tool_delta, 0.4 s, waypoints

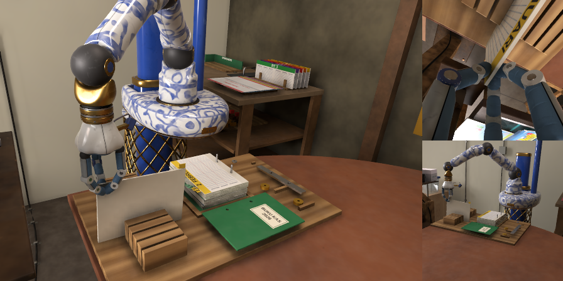R -203 359 566, 1 100 -1, 54 -1 -84, 0, tips 0 -10 147, 6 5 146, -5 5 146. Base. Camera 524, 2 39 92, 100 -6 0

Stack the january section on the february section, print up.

R530500427500504500504t500517492i484489488m515489488 B500500500
